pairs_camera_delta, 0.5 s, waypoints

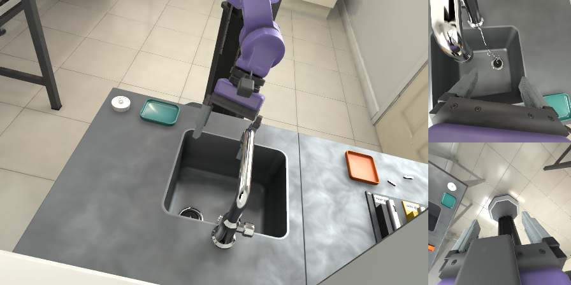R -237 -467 651, -19 65 74, -58 -68 45, 94. L 11 -1 634, -37 88 29, -89 -43 15, 90. Camera 1338, 19 -65 -74

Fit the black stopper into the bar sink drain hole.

R: position x=-1 y=+0 z=+0 | L: position x=+6 y=-7 z=-5 rotation rx=+0.2 ry=+0.2 rz=+0.1 grip=+4
